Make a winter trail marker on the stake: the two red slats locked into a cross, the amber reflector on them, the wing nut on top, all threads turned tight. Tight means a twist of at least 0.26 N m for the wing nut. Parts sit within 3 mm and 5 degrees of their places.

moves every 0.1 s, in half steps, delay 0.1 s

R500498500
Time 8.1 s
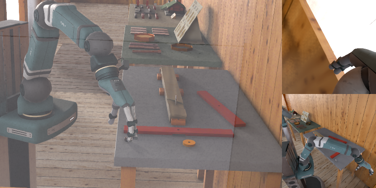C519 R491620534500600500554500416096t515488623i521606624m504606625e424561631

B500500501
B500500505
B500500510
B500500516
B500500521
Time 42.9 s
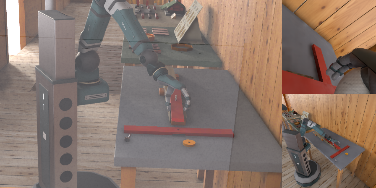C519 R544654669513594469577471443068t515505624i521587626m504587625e464559749

R570498509504494496500
R560498515504494496500
R546498515502494496500
R532496515t501501500
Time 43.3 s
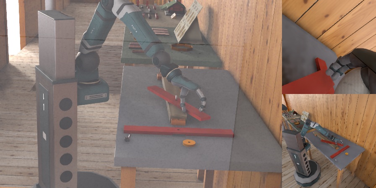C519 R558655670516595473579471445067t515506624i521587626m504587625e471562746

R524498514
R514498508500498498500
R506498504
hold
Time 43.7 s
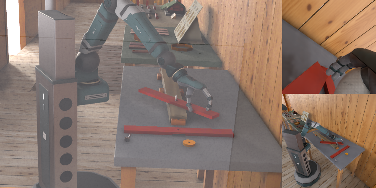C519 R564654672518595473579470447066t515507624i521587626m504587625e473563746

hold
hold
R492472488506506500500t500503500m500499500
R482452476512514498500t500509500i500496500m500497500
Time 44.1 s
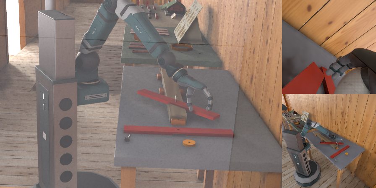C519 R564654672518595474579470447066t516507624i521587626m504587625e473563746

R471462465516520496500t500503500i500499500m500499500
R467486457520524494500t499498500i500499500
R465496451522528494500
R463498451522528494500t500497500
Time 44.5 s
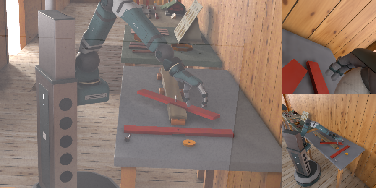C519 R558648665519597484568475431061t515510624i521586626m504586625e470562745

R461496451520528492500
R461498451520530492500
R461498451520530492500
R461500451520528494500
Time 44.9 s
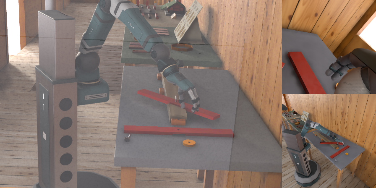C519 R550648655522597495549484414063t515508624i521586626m504586625e469563741

R461514451518528494500
R463530455516528492500
R473544467512520494500
R482550478508512498500
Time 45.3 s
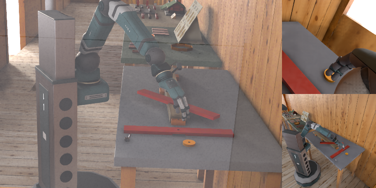C519 R543653645528596503530494405063t515508624i521586626m504586625e469566736

R490532490
R496510496500502500500
hold
hold
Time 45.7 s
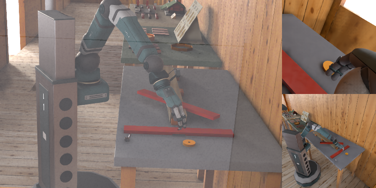C519 R541659643529596504526496404063t515508624i521586626m504586625e470568732

R500516502
R500534504
R502538502498500498500
R502530502
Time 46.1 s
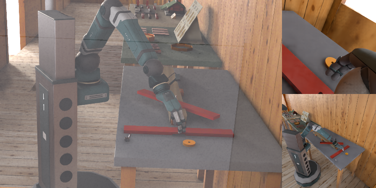C519 R541664644529596503526495404063t515508624i521586626m504586625e471570730

R500516502
R500504500
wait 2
Rt500505500i500497499m500495500
hold
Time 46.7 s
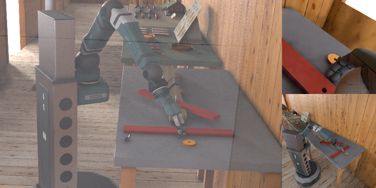C519 R541667644529596503526495404063t515508624i521586626m504586625e472571730

Ri500496500m500495500
R500500500t500501500i500499500m500500501
Rt500506500i500496500m500499500
Rt500510500i500493500m500497500
Rt500513499i500492500m500496500
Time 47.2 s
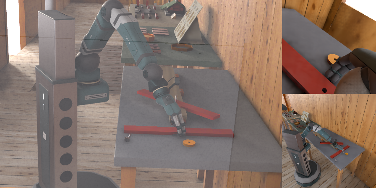C519 R541667644529595503526495404055t516511624i521581625m504582625e472571730

Rt500511499i500493500m500495500
R502502500500498502500t499506499i500495499
Rt500503500i500496500
R502502502500494506500t499501500i500497500m500499500
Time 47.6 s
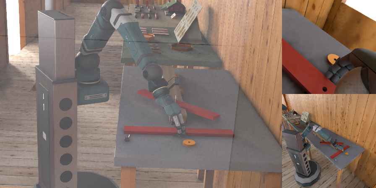C519 R541667644529596503527495404047t516517624i521578625m504579625e472571730

R502502504498490510500t499501500i500498500
R504502504498486512500t499500500m500501500
R504502502498486512500m499500500
R504502502496484514500t498499500i500498500
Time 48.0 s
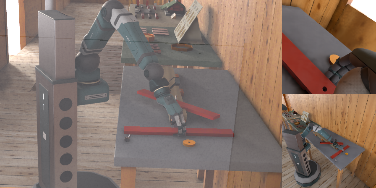C519 R541667644523597504533495406047t517516624i521579626m504578625e472571729

R504502502496482514500
R504502502498486510500
Rm501500500
hold
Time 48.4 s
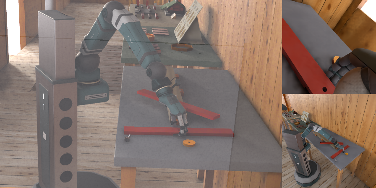C519 R542667644514599503543497410049t518515625i521579626m503578625e473572729

hold
Rt496505499i501495499m500499500
Rt497512498i500490498m500496499
Rt497520497i500485498m500494499
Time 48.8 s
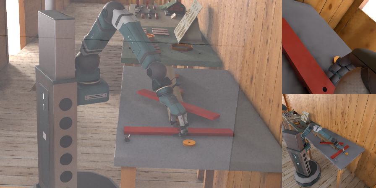C519 R542667644514599503544497410049t518515624i521579625m504578625e473572729

Rt497522496i500485498m500494499
Rt498522496i500484498m500496499
Ri500483497m500496499
hold
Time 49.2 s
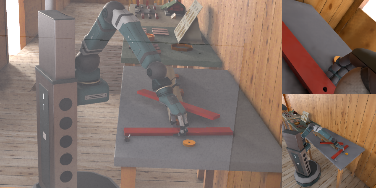C519 R542667644514599504544497410044t516517624i521578625m504574624e473572729

hold
R502494502
R502486502
R502480502498498500500
R500478502
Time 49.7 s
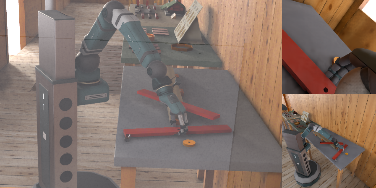C519 R542665644514599503544497410044t513517624i522577625m504574624e473572729

R500484502t504521496m500495499
hold
hold
hold
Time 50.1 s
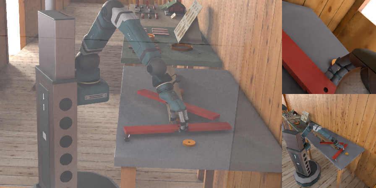C519 R542663644513599503544497411044t513517624i522577625m504574624e472571730

R500484500t505521496
R500468500
R500448500
R500434502
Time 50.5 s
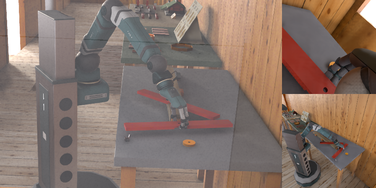C519 R542657644514599503544497411044t515517624i522577625m504574624e471569732

R500418508
R498412522500498500500
R499436552500494500500
R498468580500492500500
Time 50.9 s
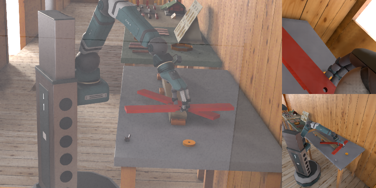C519 R542642648514599503546496411044t515517624i522577625m504574624e468565737

R498488594502490500500
R500494598502488502500
R500498600500486502500
R500498600500486500500t504522496i499484497
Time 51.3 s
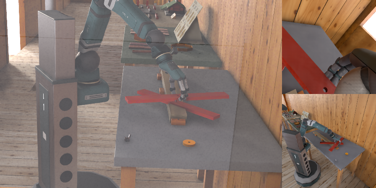C519 R541640668513599504553497415044t515517624i522577625m504574624e462558749

R500498598502486500500
R500498592502486500500
R501498578502488500500
R501496562502490500500
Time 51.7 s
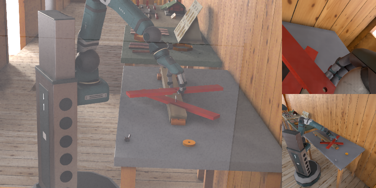C519 R540640688513599505561496421044t516517625i521577625m504573624e455554760

R503496534
R502498512
hold
hold
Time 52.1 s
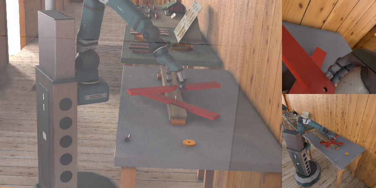C519 R540640694512599506564497423044t516517625i521577625m504573624e451553764

hold
hold
R508510522500494500500
R515524542498490498500
R511536536498492498500
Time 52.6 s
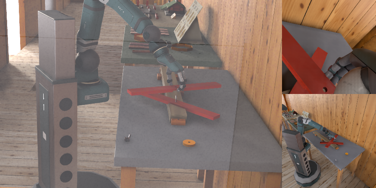C519 R541641696512599506565497424044t516517625i521577625m504573624e452553764

R506538520
R504524508500498500500
hold
hold
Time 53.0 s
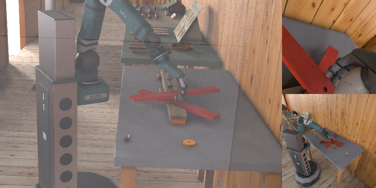C519 R543649701513599506568496427044t516517625i521577625m504573624e453554764

hold
hold
R500500500
R500506500
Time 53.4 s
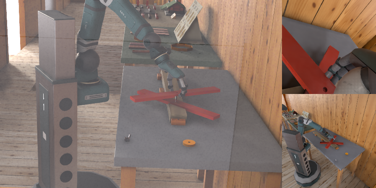C519 R543649701513599506568495427044t516517625i521577625m504573624e453554764

R500508500
R500508500500500498500
R498506500
R498506500500500500500
